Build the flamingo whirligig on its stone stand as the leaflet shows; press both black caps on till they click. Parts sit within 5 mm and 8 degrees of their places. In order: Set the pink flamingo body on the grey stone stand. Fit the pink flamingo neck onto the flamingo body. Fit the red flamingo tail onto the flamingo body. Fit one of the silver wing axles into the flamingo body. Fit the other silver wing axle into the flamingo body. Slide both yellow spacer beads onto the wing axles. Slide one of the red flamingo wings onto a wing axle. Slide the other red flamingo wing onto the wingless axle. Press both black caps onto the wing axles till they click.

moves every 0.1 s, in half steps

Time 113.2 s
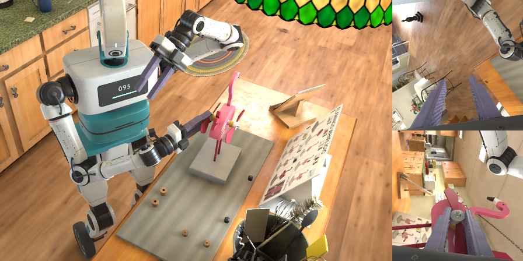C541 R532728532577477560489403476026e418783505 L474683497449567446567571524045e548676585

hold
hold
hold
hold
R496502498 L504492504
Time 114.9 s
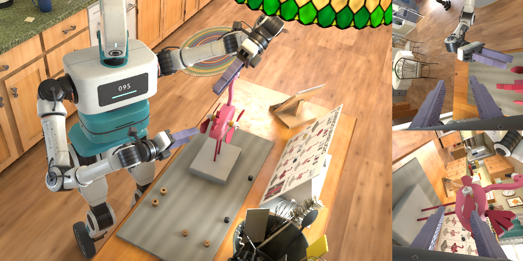C541 R516733508574523563545413479050e406761477 L532680499440563450511568573048e555684589

R513502435498536550500 L598580491525464529500
R518506434503544545500e505436472 L589588494523462529500
R521510436506550539500 L583594497521462529500
R525512440509554531500 L576602501521460529500
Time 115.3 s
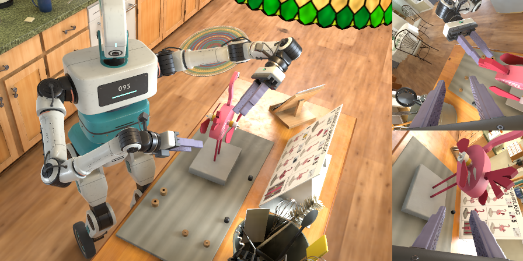C541 R520734494577549540563433461047e407746470 L552699498441559444475553581048e561695594

R527518443513556528500 L568606502519460530500e522550551
R526522447517556524500 L560610505517460530500
R526524451520556520500 L555612508516458532500
R525526455520556518500 L549614512514458534500
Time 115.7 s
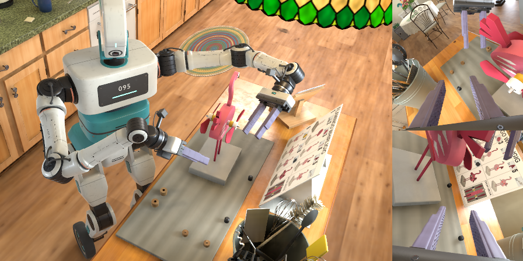C541 R525738482578561514551451429047e410740469 L566723499447553435441531574048e565707606

R527528459524556517500 L543616513512458534500
R527532461526556515500 L534620516510460533500
R526532463529556513500 L528620517509464531500
R531534461531554512500 L522616519505472525500e494532538
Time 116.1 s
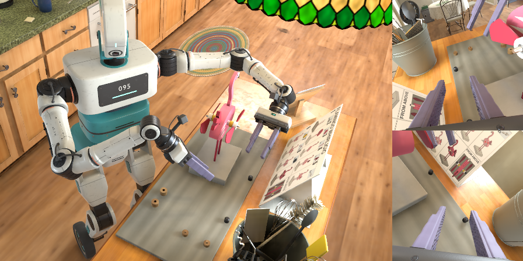C541 R531745474572569495520472406047e418736471 L573749502455547424416508554048e566719618

R535536460531554510500 L514608516502482514500
R548544453531550508500 L507584511501490508500
R567554443528542505500 L503552506
R571564442520530502500 L502524502
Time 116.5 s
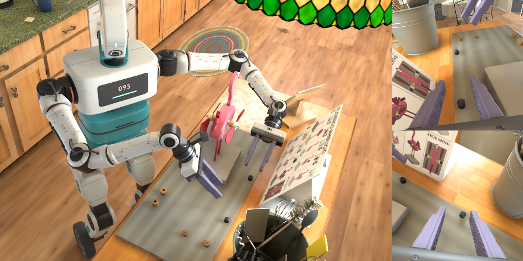C541 R542755463564576487486495401047e431734478 L576767505459544420411500546048e565723622

R562570451510516499500
R542562467502506498500 L498500500
R520544484
R507524495
